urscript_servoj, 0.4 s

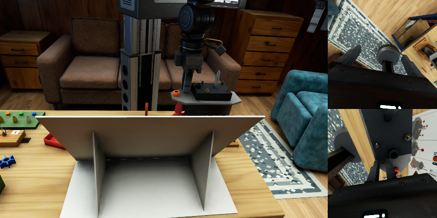R joints 106 26 -124 115 -60 2 -64, 469 -204 182, 0 0 -100, 86 -51 0, 17. L joints 123 22 -129 78 -71 35 141, 608 281 368, 0 0 -100, 0 -100 0, 110. Torso joints 814. Base. Camera 899 -651 484, -64 55 -54, 60 79 8
servoj([1.8468, 0.4489, -2.1665, 1.9994, -1.0406, 0.0416, -1.1218]) # right
rq_move(215) # right
servoj([2.1464, 0.3877, -2.2599, 1.3629, -1.2456, 0.6074, 2.4602]) # left
rq_move(0) # left
set_torso([0.814])
set_base([0.000, 0.000, 0.0000])

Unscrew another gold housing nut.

servoj([1.8931, 0.4484, -2.1618, 2.0172, -1.0474, 0.0807, -1.0703]) # right
servoj([2.1499, 0.3876, -2.2604, 1.3622, -1.2478, 0.6105, 2.4581]) # left
set_torso([0.813])
set_base([0.000, 0.000, 0.0001])
